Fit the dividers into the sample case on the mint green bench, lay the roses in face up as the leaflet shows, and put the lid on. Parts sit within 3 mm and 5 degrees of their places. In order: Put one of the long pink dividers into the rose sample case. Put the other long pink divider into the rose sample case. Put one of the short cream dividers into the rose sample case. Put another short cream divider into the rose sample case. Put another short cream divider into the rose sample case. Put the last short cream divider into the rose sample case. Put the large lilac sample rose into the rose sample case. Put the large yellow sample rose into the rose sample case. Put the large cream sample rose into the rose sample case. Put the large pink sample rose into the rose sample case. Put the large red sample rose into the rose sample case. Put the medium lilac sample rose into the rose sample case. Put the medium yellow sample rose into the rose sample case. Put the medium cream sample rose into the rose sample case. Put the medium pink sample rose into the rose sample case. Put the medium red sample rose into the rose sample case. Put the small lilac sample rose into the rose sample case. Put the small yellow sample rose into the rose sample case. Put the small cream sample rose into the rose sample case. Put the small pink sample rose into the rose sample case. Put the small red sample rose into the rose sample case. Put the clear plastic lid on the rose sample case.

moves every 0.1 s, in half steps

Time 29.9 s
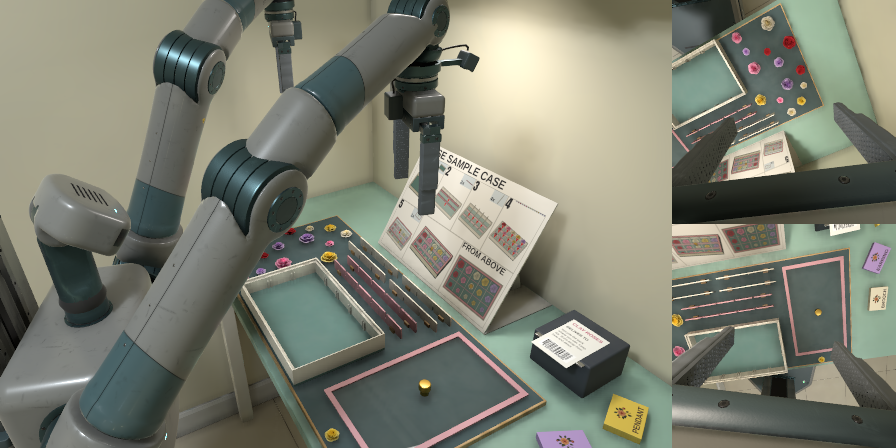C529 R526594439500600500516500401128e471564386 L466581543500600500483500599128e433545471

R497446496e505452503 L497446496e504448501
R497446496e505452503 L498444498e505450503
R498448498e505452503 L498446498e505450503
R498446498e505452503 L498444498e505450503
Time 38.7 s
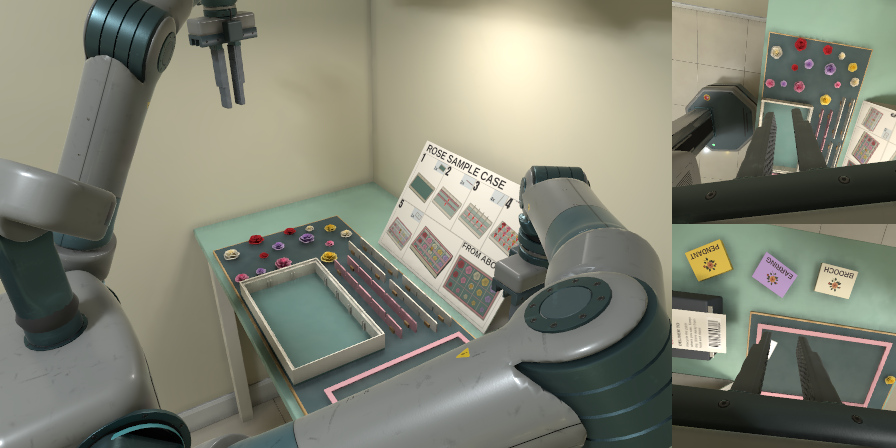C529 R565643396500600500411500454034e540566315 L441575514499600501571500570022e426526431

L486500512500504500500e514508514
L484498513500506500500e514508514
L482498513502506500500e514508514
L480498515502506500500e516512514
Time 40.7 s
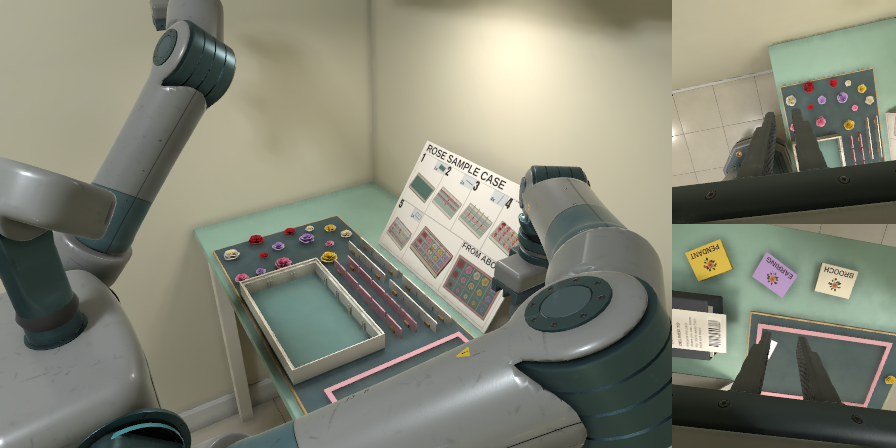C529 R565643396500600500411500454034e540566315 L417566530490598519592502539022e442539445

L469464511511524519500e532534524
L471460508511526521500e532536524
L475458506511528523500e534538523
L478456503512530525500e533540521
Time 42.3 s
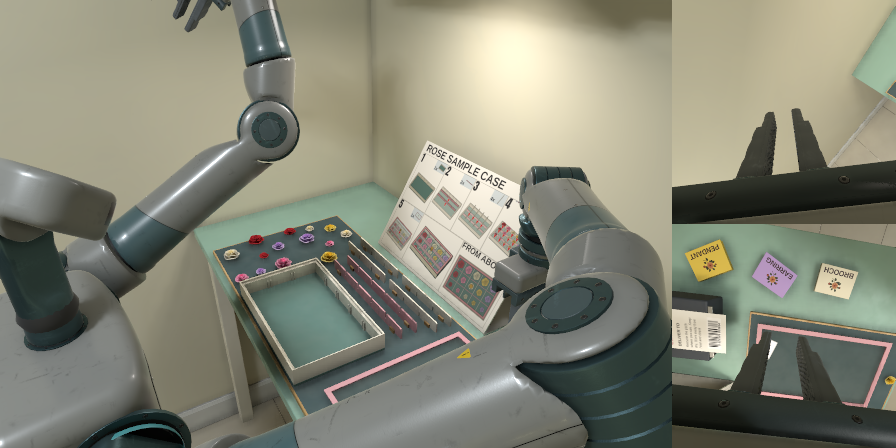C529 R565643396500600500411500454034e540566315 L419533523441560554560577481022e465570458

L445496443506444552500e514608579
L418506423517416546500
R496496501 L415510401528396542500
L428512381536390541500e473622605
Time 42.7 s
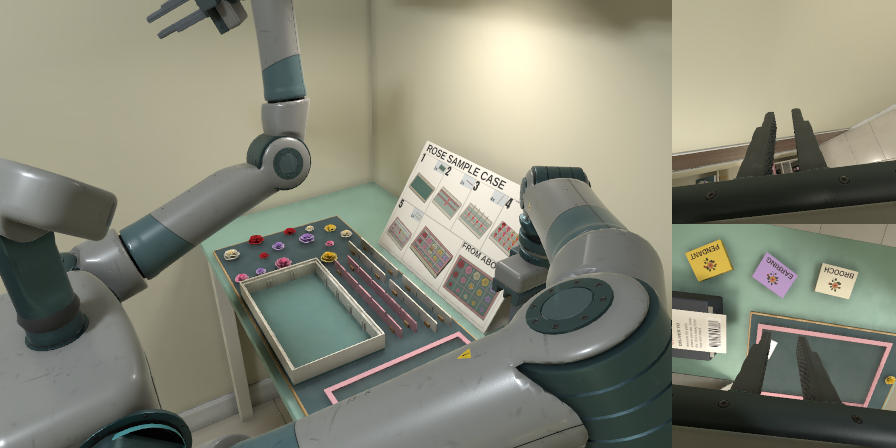C529 R565643396500600500411500454034e540566315 L407534510409535521538591514022e466590472

L454512367543388542500e462620599
L483512359547392548500e455616592
L514516359548394554500e444614589
L540522363545398556500e437612582
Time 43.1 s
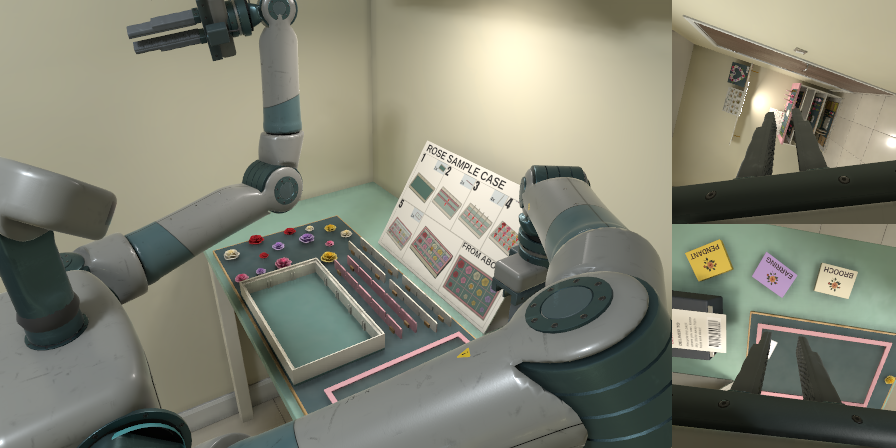C529 R565642396500600500411500454034e540566314 L404536489404512474498588547022e459610488

Re503504508 L560532372539400559500e428608577
L574540382533402558500e422604572
L582546397526404555500e415598567
L585550415519404550500e404590565
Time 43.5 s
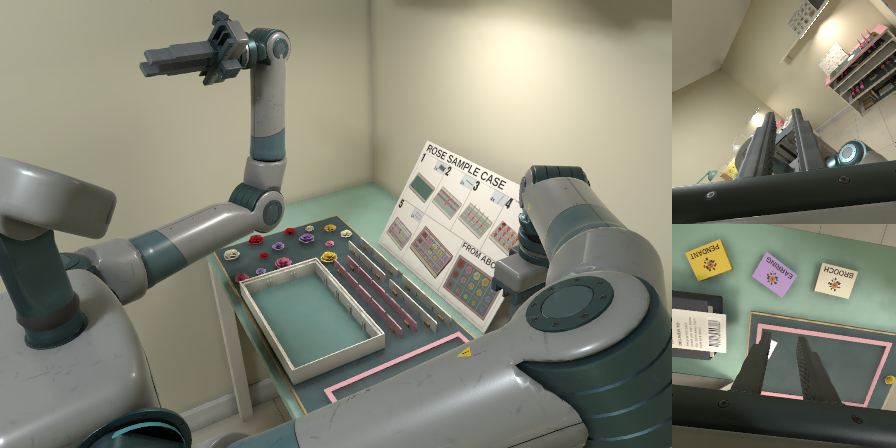C529 R565642396500600500411500454034e540566315 L418544466438492422437564544022e447628501

L583550435512404543500e403584557
L578546456505402534500e395576554
L573540477500400524500e392568548
L568532496494400515500e393560542
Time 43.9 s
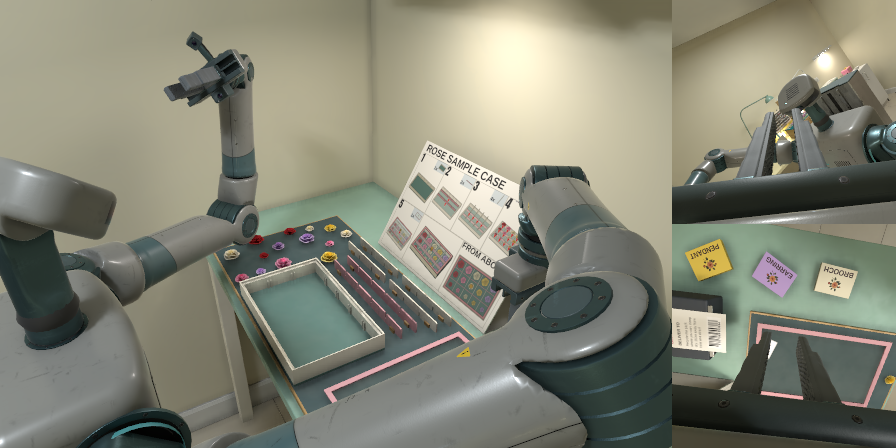C529 R565642396500600500411500454034e540566314 L432552459492487401412548501022e430641510

L567522514493400509500e394552536
L571514528493404505500e401546529
L586512538493412507500e410530523
L624522534497428521500e436514518
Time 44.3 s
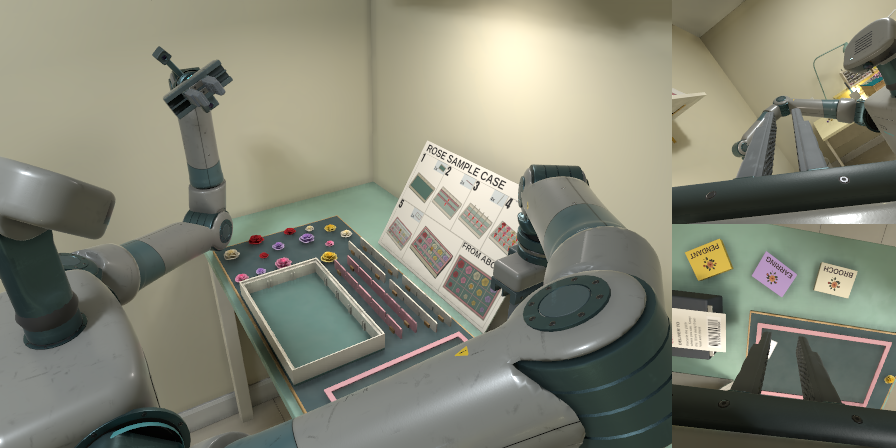C529 R564642396500600500411500454034e540566315 L443555463540484410421544457022e413649516

L652536516499456536500e475496510
L660552491499482547500
L653562471499500551500
L641570457501508550500e545474491
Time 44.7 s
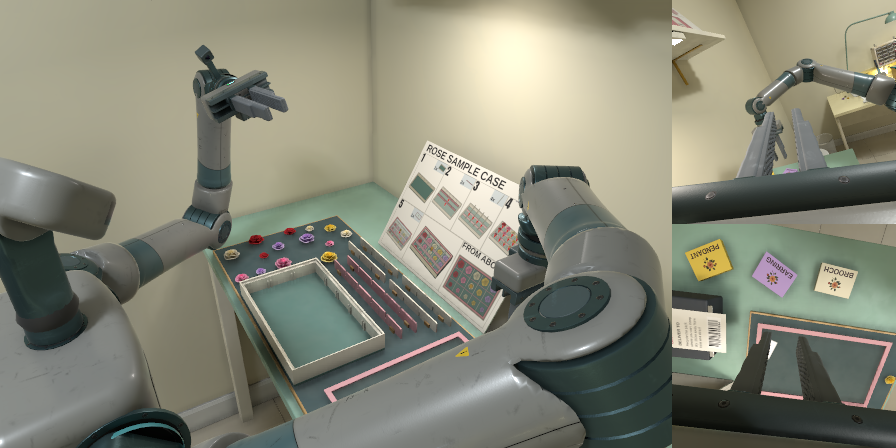C529 R565643396500600500411500454034e540566315 L473565462557499418420522444022e412647516

L630578453504508552500e545470491
L622586450506508552500e545472489
L616592449507506549500e543470490
L608598450509504549500e545470487
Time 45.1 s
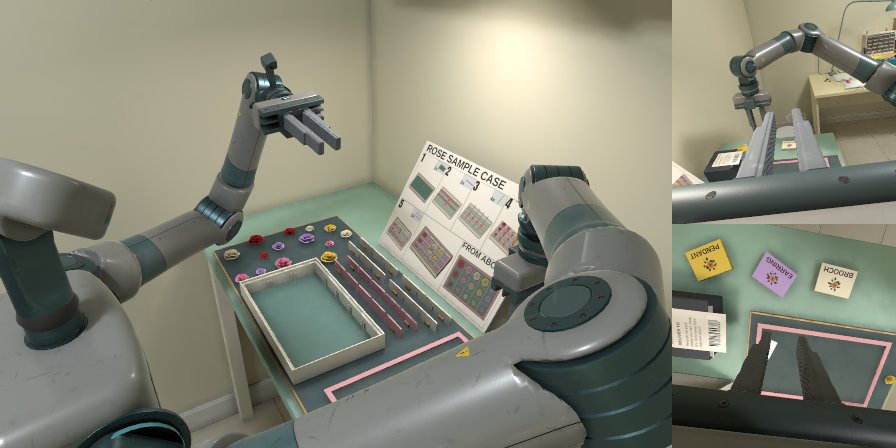C529 R565642396500600500411500454034e540566315 L495580454551518416414499448022e420643515

L598604451511502549500e541470488
L588608455513502549500e537470489
L579612460515500546500e535470489
L569612464516498542500e533470489
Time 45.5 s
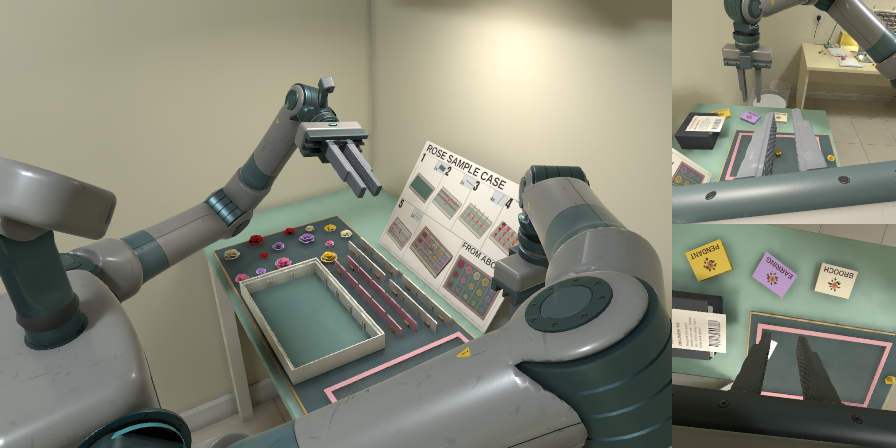C529 R565642396500600500411500454034e540566315 L510599447542538417417479448022e426638513

L560612469520498540500e534470487
L549608475525500535500e532464487
L536602483529500530500e527460490
L525596490532502524500e521456493
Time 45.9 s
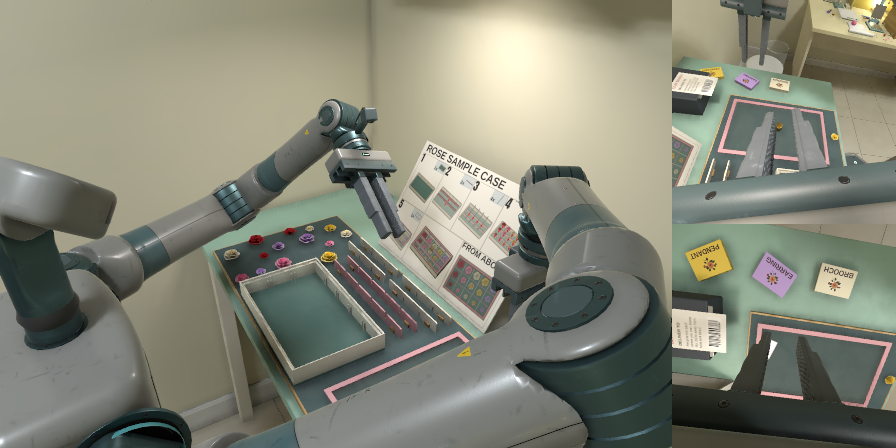C529 R565642396500600500411500454034e540566315 L519618443532557424422470445022e431632511

L516590498535502517500e516450496
L507582507536504513500e508448499
L500574516538506511500e506450499
L493566523538508509500e506448497
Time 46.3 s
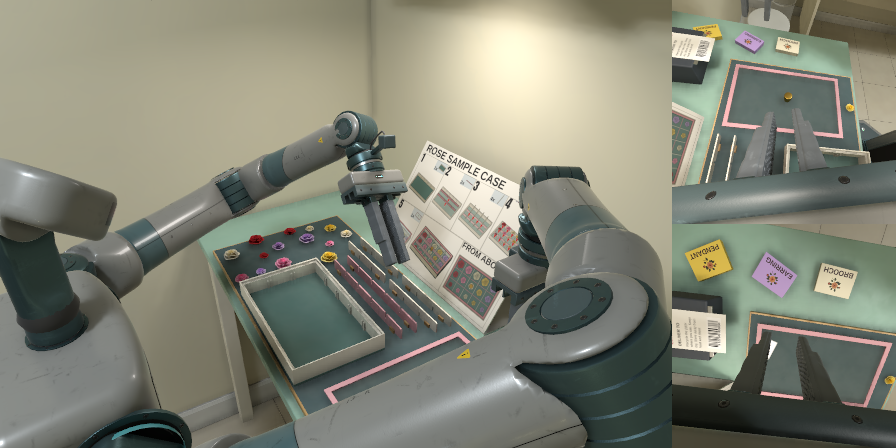C529 R565642396500600500411500454034e540566315 L521633444524574438423476441022e433623510

L490558530539510506500e502448498
L487554534539512506500e498448498
L483548539537512505500e496446499
L482544543535512505500e496454499
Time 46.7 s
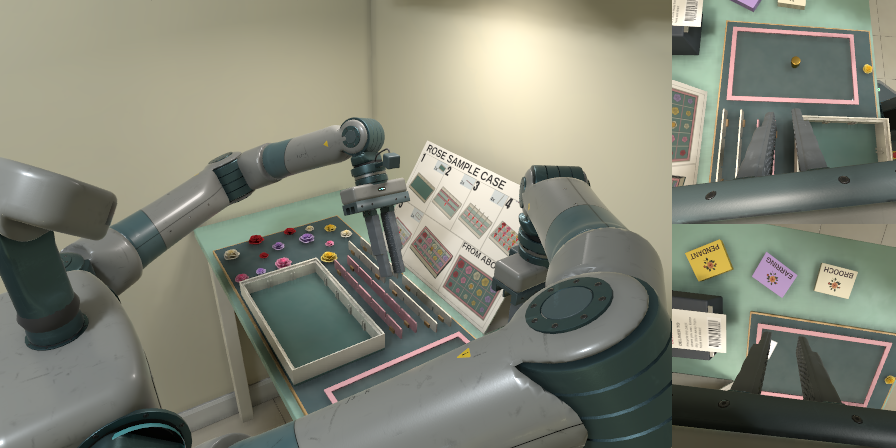C529 R565642396500600500411500454034e540566315 L519643450518587454419487442022e433614510

L481540547533512505500e497454496
L479534548531510508500e495458497
L477530550529510508500e493458497
L477524550527510506500e495462497
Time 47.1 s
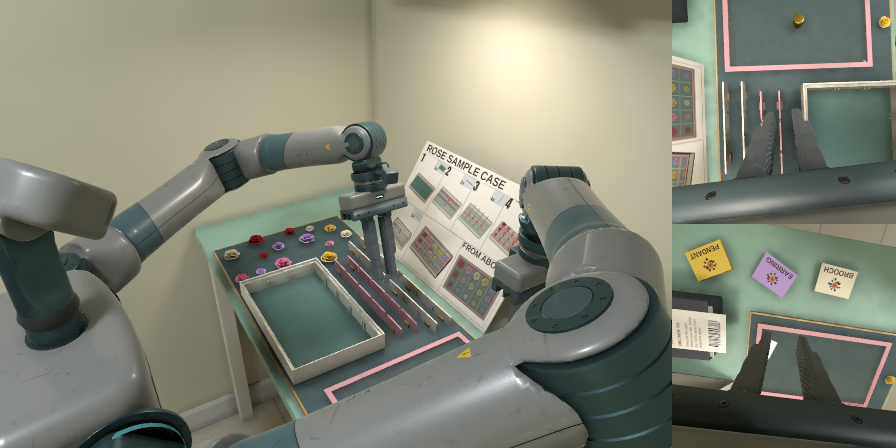C529 R565642396500600500411500454034e540566315 L515649459512595470416494446022e431606510

L477522550525510506500e493464497
L479518548523508507500e497466494
L478516546523506507500e497468494
L478514544521506507500e493474497
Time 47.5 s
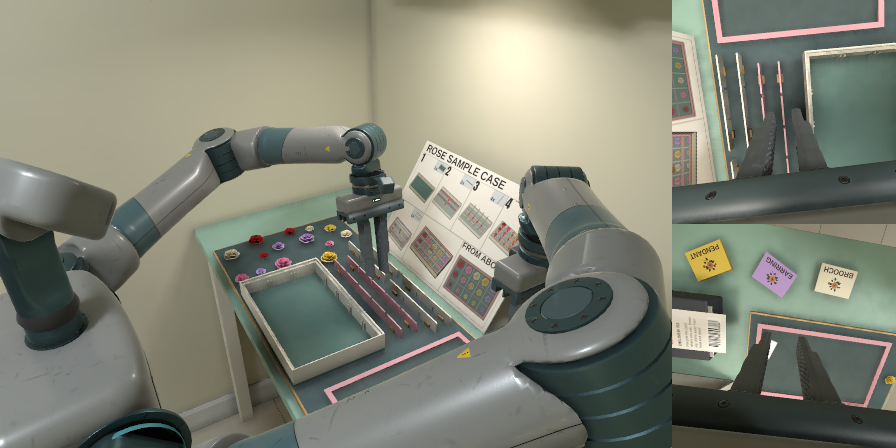C529 R565643396500600500411500454034e540566315 L512653467507598483414498450022e429600510

L478510542519506505500e495476497
L479508537515506506500e495478497
L483506535515504506500e497482496
L484506531513504506500e499484496
